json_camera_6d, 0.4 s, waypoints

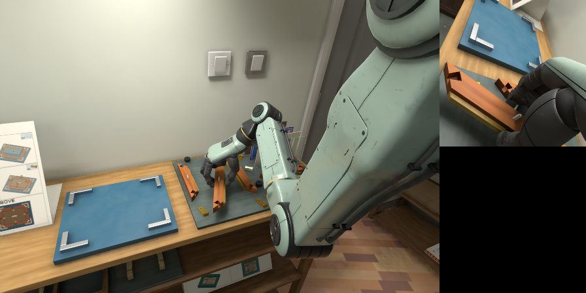R 2 115 805, -4 85 53, -100 -4 -2, 30, tips 20 33 148, 30 82 150, 8 82 149, -13 50 68. Base. Camera 588, 5 -85 -52
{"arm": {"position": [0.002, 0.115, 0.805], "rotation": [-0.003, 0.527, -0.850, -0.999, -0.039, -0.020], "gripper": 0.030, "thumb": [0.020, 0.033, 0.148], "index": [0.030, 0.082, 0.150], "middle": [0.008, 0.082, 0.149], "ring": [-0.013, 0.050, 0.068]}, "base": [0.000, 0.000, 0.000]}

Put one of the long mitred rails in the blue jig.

{"arm": {"position": [-0.068, 0.090, 0.787], "rotation": [-0.255, 0.500, -0.828, -0.966, -0.177, 0.191], "gripper": 0.015, "thumb": [0.023, 0.061, 0.138], "index": [0.029, 0.067, 0.146], "middle": [0.007, 0.068, 0.144], "ring": [-0.014, 0.051, 0.068]}, "base": [0.000, 0.000, 0.000]}
